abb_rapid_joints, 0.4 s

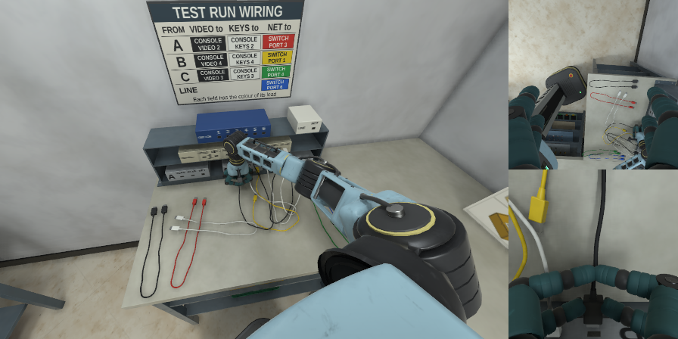R joints 49 34 -47 60 52 -85 -48, 572 -324 35, 3 -1 -100, 47 88 0, 0, tips 19 -4 109, 19 7 109, -19 15 108, -19 -15 108. L joints 148 17 -146 40 -33 115 -17, 500 277 574, 0 0 -100, 91 -43 0, 112, tips 19 66 131, 19 -66 131, -19 -66 131, -19 66 131. Torso joints 764. Base. Head -38 45. Camera 118 -51 646, 56 -44 -71, -62 -79 0
T_ROB_R: MoveAbsJ [49.4,33.8,-47.0,59.6,52.2,-85.2,-48.1], vmax, fine, tool0;
T_ROB_R: g_MoveTo 0.0;
T_ROB_R: Set_thumb [18.6,-4.3,109.2];
T_ROB_R: Set_index [18.6,7.2,109.2];
T_ROB_R: Set_middle [-18.6,14.5,107.5];
T_ROB_R: Set_ring [-18.6,-15.0,107.7];
T_ROB_L: MoveAbsJ [147.9,16.8,-145.7,40.2,-33.5,115.0,-17.0], vmax, fine, tool0;
T_ROB_L: g_MoveTo 111.7;
T_ROB_L: Set_thumb [18.6,66.1,131.1];
T_ROB_L: Set_index [18.6,-66.1,131.0];
T_ROB_L: Set_middle [-18.6,-66.1,131.0];
T_ROB_L: Set_ring [-18.6,66.1,131.0];
Set_torso [763.7];
Set_base [0.0,0.0,0.0];
Set_head [-38.1,45.0];

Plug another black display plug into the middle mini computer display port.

T_ROB_R: MoveAbsJ [52.4,31.3,-47.2,52.8,52.1,-84.4,-51.8], vmax, fine, tool0;
T_ROB_R: Set_thumb [18.6,8.1,97.8];
T_ROB_R: Set_index [18.6,-11.0,91.7];
T_ROB_R: Set_middle [-18.6,-2.4,94.0];
T_ROB_R: Set_ring [-18.6,2.2,94.1];
T_ROB_L: MoveAbsJ [148.0,16.9,-145.7,40.3,-33.5,115.0,-17.0], vmax, fine, tool0;
Set_base [-0.1,0.0,0.0];
